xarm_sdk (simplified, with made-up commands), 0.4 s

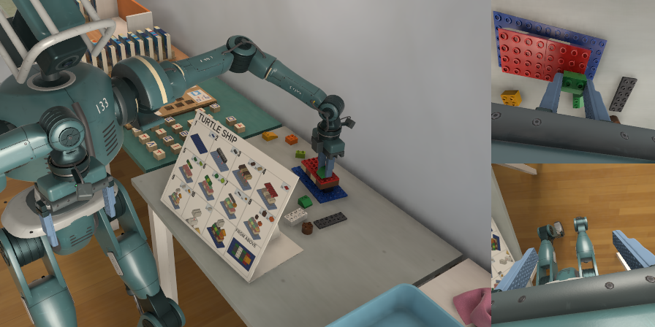R 330 -124 1112, 0 0 -100, 0 -100 0, 110. L 297 661 845, 1 0 -100, 94 -35 1, 31. Base. Camera 1105 -446 1795, -59 57 -57, 69 73 1
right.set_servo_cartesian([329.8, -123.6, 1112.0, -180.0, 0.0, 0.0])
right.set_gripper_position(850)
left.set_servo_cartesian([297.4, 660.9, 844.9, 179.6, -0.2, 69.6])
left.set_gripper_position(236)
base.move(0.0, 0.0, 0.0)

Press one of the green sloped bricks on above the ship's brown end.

right.set_servo_cartesian([329.9, -123.6, 1111.9, -180.0, 0.0, 0.0])
left.set_servo_cartesian([297.6, 662.5, 841.6, 179.8, -0.1, 69.4])
left.set_gripper_position(139)
